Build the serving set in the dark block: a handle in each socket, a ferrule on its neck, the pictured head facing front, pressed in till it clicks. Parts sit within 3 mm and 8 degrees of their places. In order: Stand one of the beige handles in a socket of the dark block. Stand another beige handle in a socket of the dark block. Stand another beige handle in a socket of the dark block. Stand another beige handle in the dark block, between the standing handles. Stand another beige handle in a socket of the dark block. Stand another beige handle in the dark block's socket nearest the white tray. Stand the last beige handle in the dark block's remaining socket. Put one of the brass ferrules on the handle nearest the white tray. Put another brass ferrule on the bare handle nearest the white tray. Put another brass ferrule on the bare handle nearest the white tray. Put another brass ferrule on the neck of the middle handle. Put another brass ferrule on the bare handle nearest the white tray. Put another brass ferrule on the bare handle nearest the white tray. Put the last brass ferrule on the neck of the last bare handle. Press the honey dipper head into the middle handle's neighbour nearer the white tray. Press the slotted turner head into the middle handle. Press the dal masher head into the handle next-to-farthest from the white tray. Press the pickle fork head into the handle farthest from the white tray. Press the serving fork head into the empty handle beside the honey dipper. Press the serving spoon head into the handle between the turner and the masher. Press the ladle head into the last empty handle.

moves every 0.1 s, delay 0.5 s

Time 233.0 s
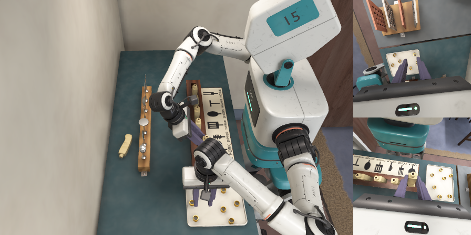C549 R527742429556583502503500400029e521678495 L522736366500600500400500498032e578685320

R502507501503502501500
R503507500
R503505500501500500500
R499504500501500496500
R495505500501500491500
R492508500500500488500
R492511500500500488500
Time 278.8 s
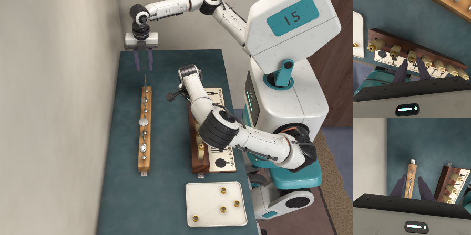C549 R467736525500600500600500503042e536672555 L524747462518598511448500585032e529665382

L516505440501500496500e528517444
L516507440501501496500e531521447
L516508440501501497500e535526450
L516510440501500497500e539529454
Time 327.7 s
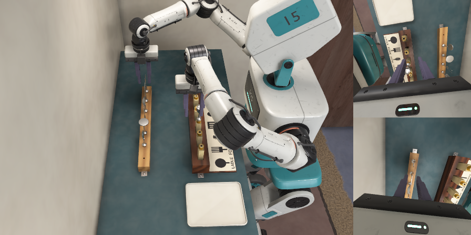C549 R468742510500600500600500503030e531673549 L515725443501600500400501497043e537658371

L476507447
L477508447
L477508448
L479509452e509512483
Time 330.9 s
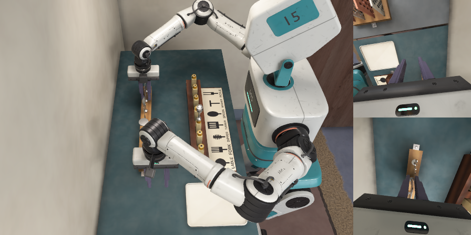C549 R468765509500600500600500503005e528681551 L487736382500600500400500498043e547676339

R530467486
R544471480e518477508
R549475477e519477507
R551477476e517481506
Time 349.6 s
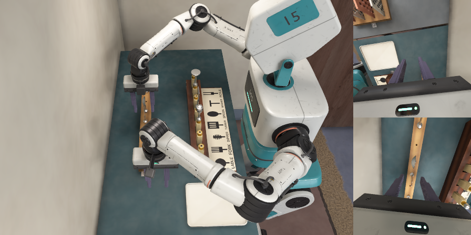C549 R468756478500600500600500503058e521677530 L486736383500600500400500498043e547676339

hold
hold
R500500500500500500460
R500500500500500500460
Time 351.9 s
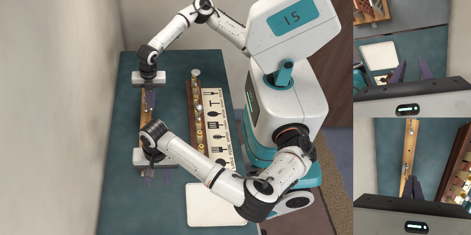C549 R479750489499600499600501503004e532670547 L486736383500600500400500498043e547676339

R540484542
R539486540501501499500e536527535
R536488537e532530529
R529492531
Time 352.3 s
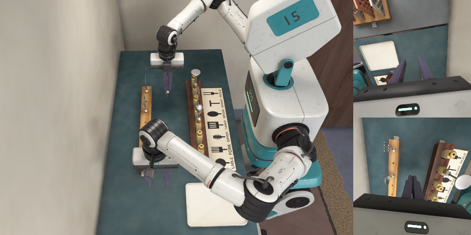C549 R499741509499600499600501503004e549668566 L486736382500600500400500498043e547676339

R520497522
R512501513
R505501506
hold
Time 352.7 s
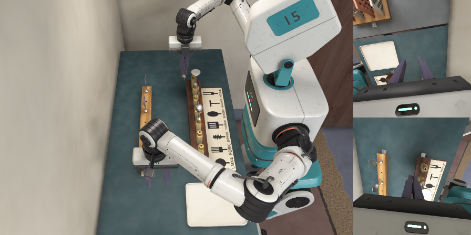C549 R516735525499600499600501502004e566679581 L486736383500600500400500498043e547676339

hold
hold
hold
hold
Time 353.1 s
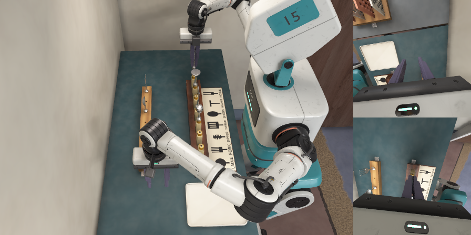C549 R522734531500600499600500502004e572685585 L486736383500600500400500498043e547676339

hold
R500501496
R500502494
R500503494500499500500
R500505496
R500507498
R500509499
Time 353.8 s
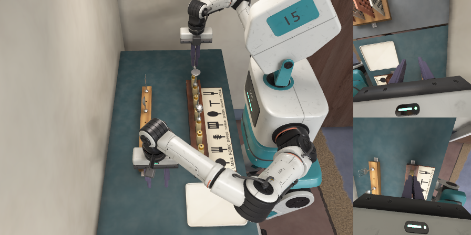C549 R522734531500600500600500502004e571685585 L486736383500600500400500498043e547676339

R500511500
R500512500
R500513500
R500516500
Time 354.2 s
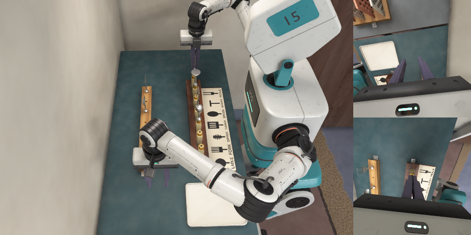C549 R522736529500600500600500503004e571684584 L486736382500600500400500498043e547676339

R500516500
R500519500
R500516500
R501515500
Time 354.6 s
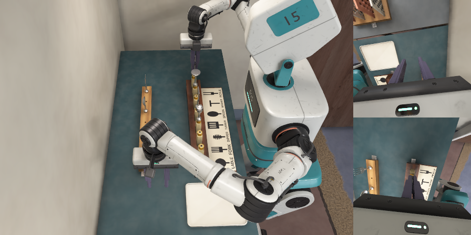C549 R522741529500600500600500503004e571686585 L487736382500600500400500498043e547676339

hold
hold
R500509501
R501504501
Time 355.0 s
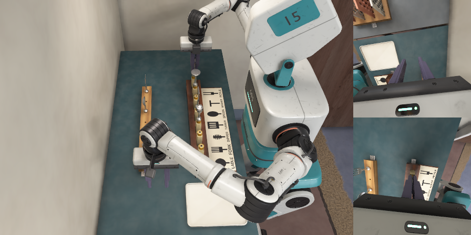C549 R522743529499600500600501503004e570687585 L487736382500600500400500498043e547676339

R501500501
R501497501
R500496500
hold
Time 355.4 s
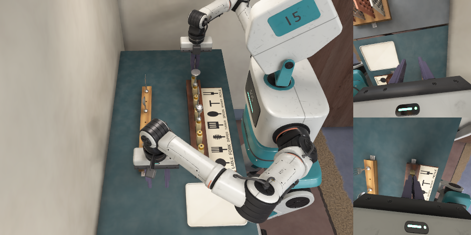C549 R522743529499600500600501503004e570688585 L487736382500600500400500498043e547676339

R500499500
Re501496499
hold
hold
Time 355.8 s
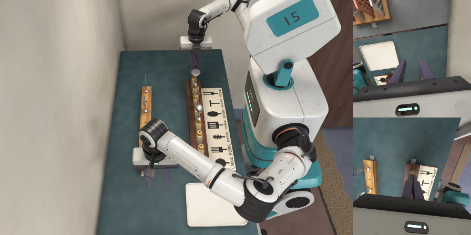C549 R522743529500600500600500503004e571688585 L486736382500600500400500498043e547676339

hold
hold
R500502500
R500504500
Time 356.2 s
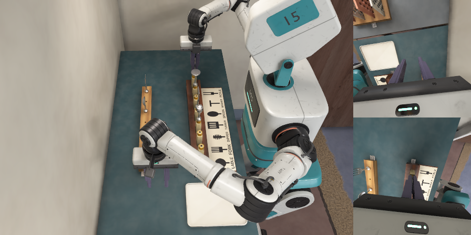C549 R522742529500600500600500503004e571686585 L486736383500600500400500498043e547676339

hold
hold
hold
R500500500500500500526
hold
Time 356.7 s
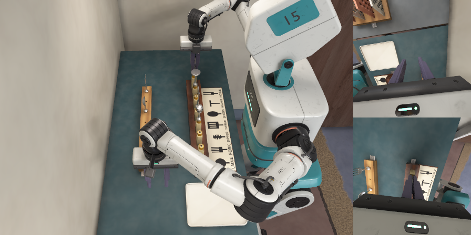C549 R522743529500600500600500503004e571687585 L486736382500600500400500498043e547676339

hold
hold
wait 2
R500491500
R500476500
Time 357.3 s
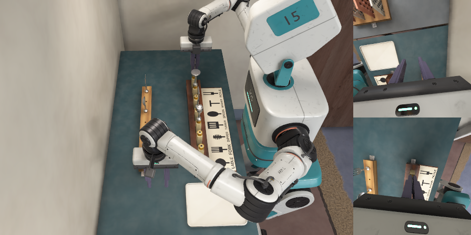C549 R522743529500600500600500503023e571687585 L486736382500600500400500498043e547676339

R500460500
R500449500e498476490
R490452499
R474467497
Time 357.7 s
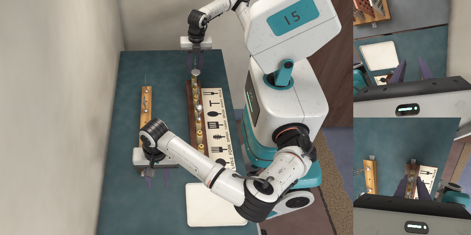C549 R522740529500600500600500503030e571687585 L486736383500600500400500498043e547676339

R459489496
R449508495
R446521495e470491479
R446527495e469494478
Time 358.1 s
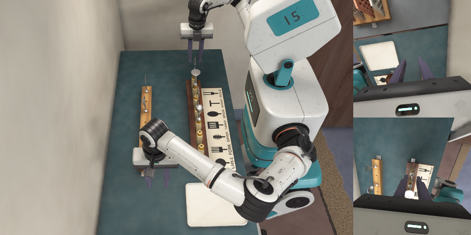C549 R521722529500600500600500503030e570678582 L487736382500600500400500498043e547676339

R447528495
R448529495
R451530496
R456529496
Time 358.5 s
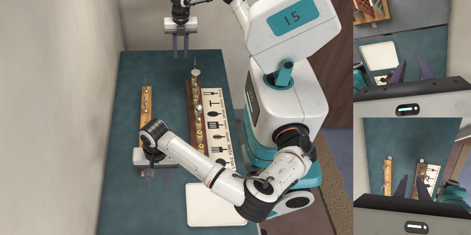C549 R498724527501600500600499503030e557671573 L486736383500600500400500498043e547676339

R465525497
R476519498
R487513499
R495506500
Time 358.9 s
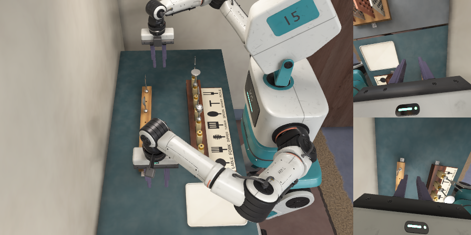C549 R479734526501600500600499503030e543673563 L486736382500600500400500498043e547676339

hold
hold
hold
hold
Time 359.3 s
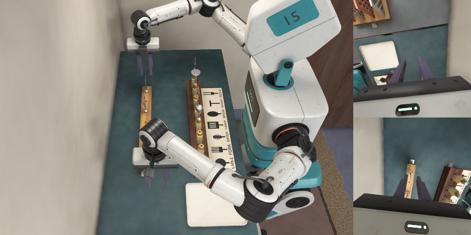C549 R468743525501600500600499503030e535677557 L486736382500600500400500498043e547676339

R500515500500501500500e499502500
R500531500
R500540501
R500540501
R500533501
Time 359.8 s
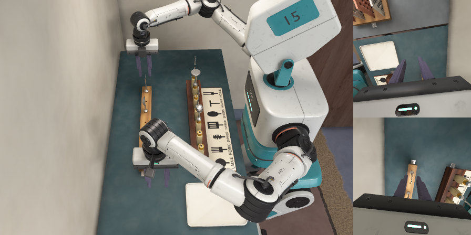C549 R467743525500600500600500503030e535677558 L486736382500600500400500498043e547676339

R500523500
R500512500
hold
hold
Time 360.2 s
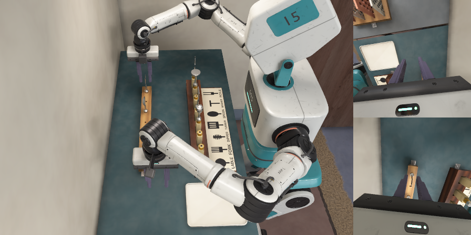C549 R467756525500600500600500502030e533682559 L486736383500600500400500498043e547676339

hold
hold
R500500500501500500470
hold
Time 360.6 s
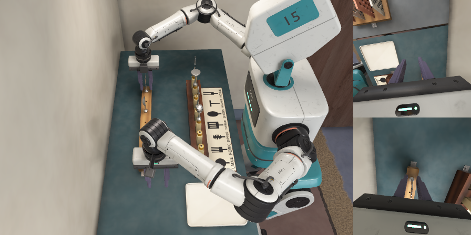C549 R467765525500600500600500502030e533685559 L486736382500600500400500498043e547676339

R500500500500500500500
hold
hold
hold
R500497499
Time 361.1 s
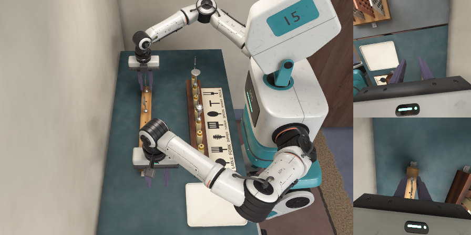C549 R467765525500600501600500502029e533684559 L486736382500600500400500498043e547676339

R500484499
R503469496e505485498
R515463481e507479497
R527465465e508478496
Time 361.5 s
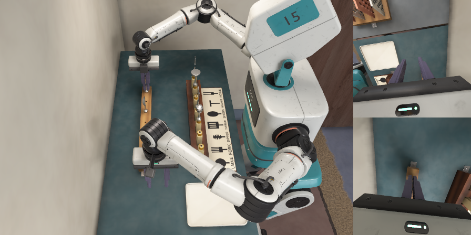C549 R467765525500600500600500502004e533684559 L486736382500600500400500498043e547676339

R533469458
R535473456
R535474455
R535474455
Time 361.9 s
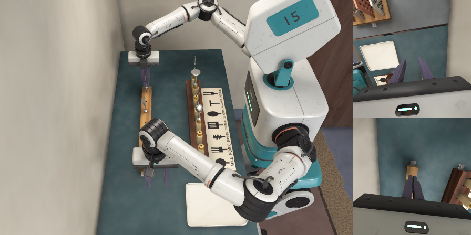C549 R470754521500600500600500502004e535679559 L486736383500600500400500498043e547676339

R535474455e503478482
R536475455e504477479
R536475455e503479477
R535475455e503480475
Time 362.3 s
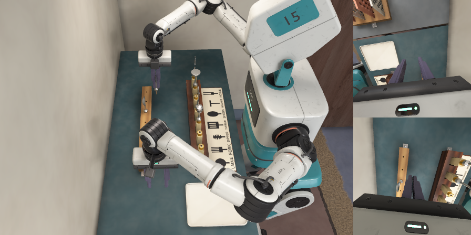C549 R486740500499600501600501502004e537670555 L486736383500600500400500498043e547676339

R535476455e504480472
R536479454e504481470
R537486453e504483467
R536496454e503487466
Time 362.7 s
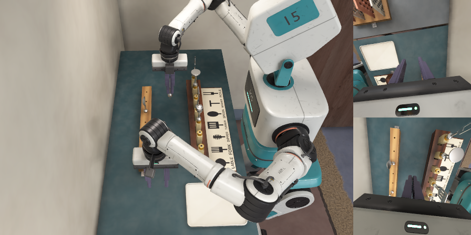C549 R501729480500600501600500502004e538661546 L486736382500600500400500498043e547676339

R530515462e499494471
R521529472e495500478
R512531485e493504488
R505524494e494505496
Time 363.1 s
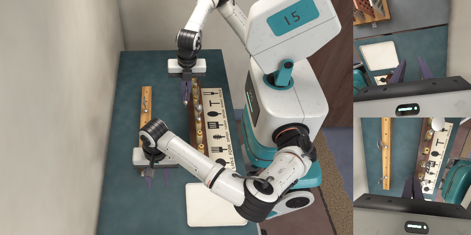C549 R517722459500600501600500502004e540652532 L486736383500600500400500498043e547676339

R501513499e496503500
Re499501501
hold
hold
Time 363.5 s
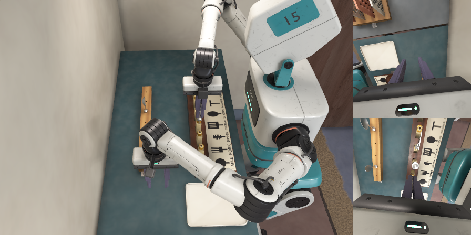C549 R524731449500600501600500502004e538651521 L486736382500600500400500498043e547676339

hold
hold
hold
R499503497499500500500
R499506495
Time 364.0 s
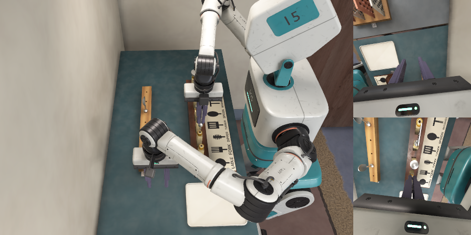C549 R524734449500600500600500502004e537652521 L486736382500600500400500498043e547676339

R499508497
R500509499
R500511500
R500512500
R500513500
R500516500
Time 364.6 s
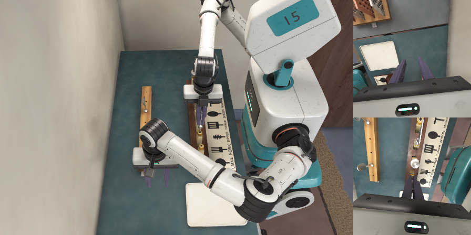C549 R524736448500600500600500502004e536653520 L486736382500600500400500498043e547676339

R500516501
R500519501
R500517500 L499501500
R500514500
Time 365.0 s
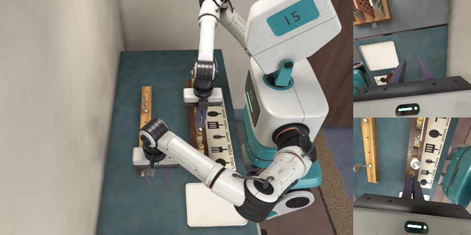C549 R524741447500600499600500502004e535654520 L487736383500600500400500498043e547676339

R500515500
hold
R500515501
hold
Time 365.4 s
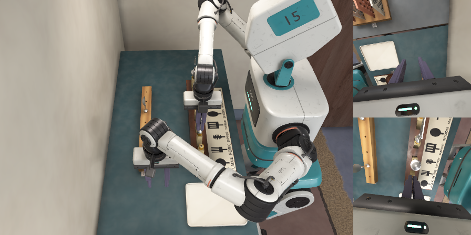C549 R524743448500600499600500502004e534655519 L487736383500600500400500498043e547676339

R500514501
R500509501
R500504501
R501500500e502497498
R501498499e503496498
R501497499
R500497499
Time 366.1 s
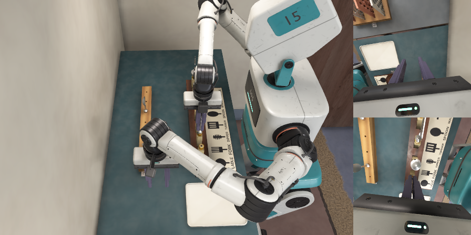C549 R524743447500600499600500502004e534655519 L487736383500600500400500498043e547676339

hold
hold
hold
R500502500
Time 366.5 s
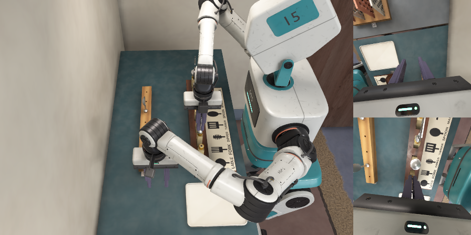C549 R524743447500600500600500502004e535654519 L486736383500600500400500498043e547676339

R500503500
R500503500
hold
hold
R500500500500500500526
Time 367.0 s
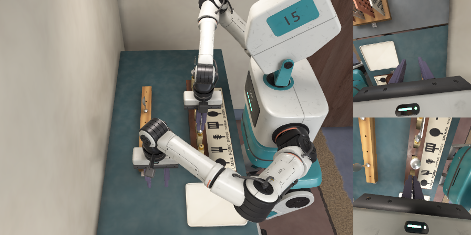C549 R524743447500600500600500502004e535654519 L486736383500600500400500498043e547676339

hold
hold
hold
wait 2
R500498500
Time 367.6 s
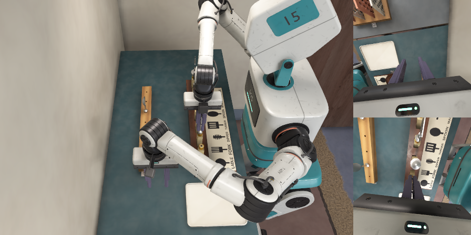C549 R524743447500600500600500502004e535654518 L486736383500600500400500498043e547676339

R500485500
R500469500
R500455501
R496451500e512489503
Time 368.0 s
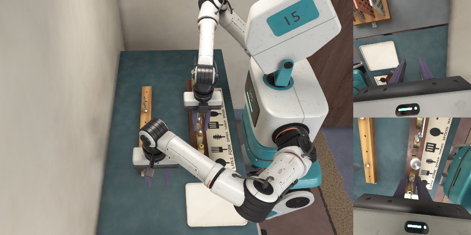C549 R524743447500600500600500502030e535654518 L486736383500600500400500498043e547676339

R479467499e503497497
R460489499e490508492
R448506500501500499500e482517488
R445513500501500499500e480520485
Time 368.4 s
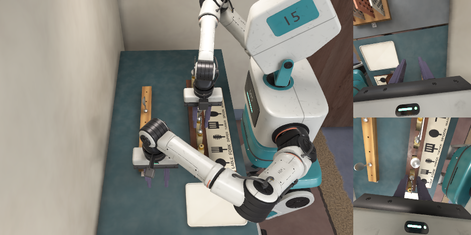C549 R524734447500600499600500502030e537652521 L486736383500600500400500498043e547676339

R445516499500500499500e480522483
R446517499e481523481
R446520499500500500500e482526478
R448523499
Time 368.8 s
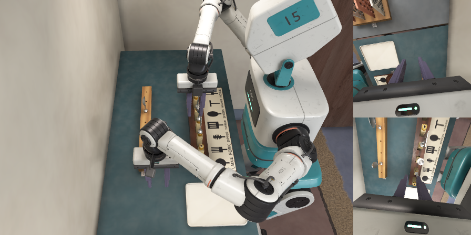C549 R513723447500600499600500502030e535654518 L486736383500600500400500498043e547676339

R455525499
R464526499501500500500
R477524499
R488520499
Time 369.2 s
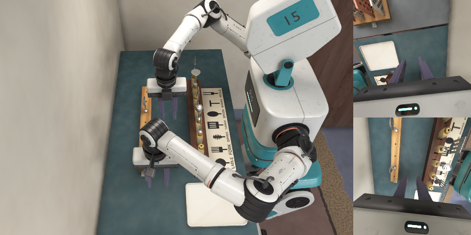C549 R486730447503600500600497502030e526664510 L486736383500600500400500498043e547676339

R495510500
hold
hold
hold
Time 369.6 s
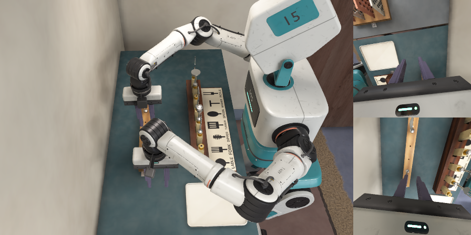C549 R471740448505600500600495502030e521676500 L486736383500600500400500498043e547676339

hold
R499516499499499501500
R499532499
R499540500
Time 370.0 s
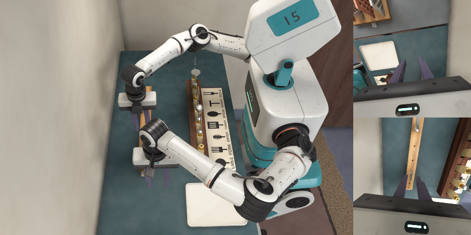C549 R470743448504600501600496502030e520678500 L486736383500600500400500498043e547676339

R500540500
R500533500
R500522500
R500511500
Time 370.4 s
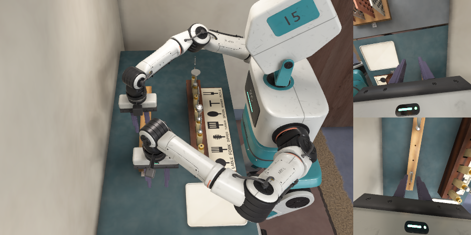C549 R469750447503600500600497503030e519680502 L487736383500600500400500498043e547676339

hold
hold
hold
R500499500500500500470
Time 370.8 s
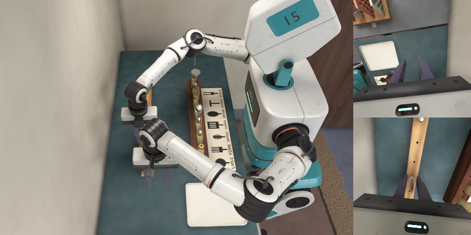C549 R469765447503600500600497503030e517686503 L486736383500600500400500498043e547676339

hold
hold
hold
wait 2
R500493500e502494498
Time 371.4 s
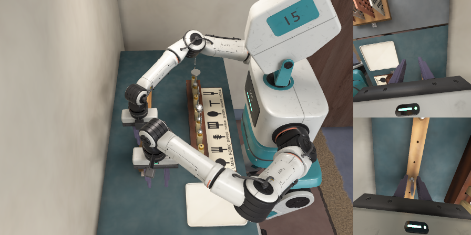C549 R469765447503600500600497503030e516686503 L486736383500600500400500498043e547676339

R500478500
R508469508
R523469523
R534473534
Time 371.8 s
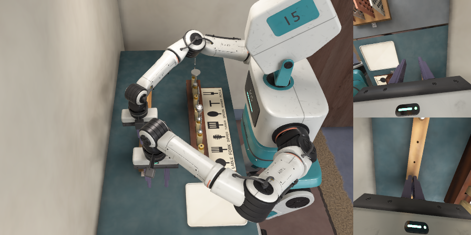C549 R469765447503600500600497503005e517686503 L486736383500600500400500498043e547676339

R539477538
R540481539e520474549
R540482540
R541482541
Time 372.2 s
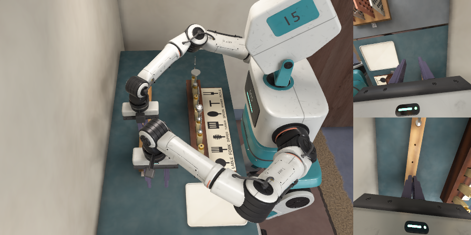C549 R476752454502600500600498503005e519677510 L486736383500600500400500498043e547676339

R541482540
R540483540
R540484540501501498500e532493542
R539485539
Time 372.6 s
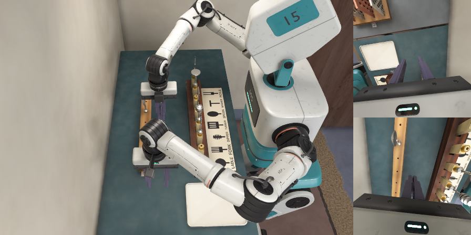C549 R491745468502600499600498503005e528665532 L486736383500600500400500498043e547676339

R536488536
R529493529
R520498520
R512500512
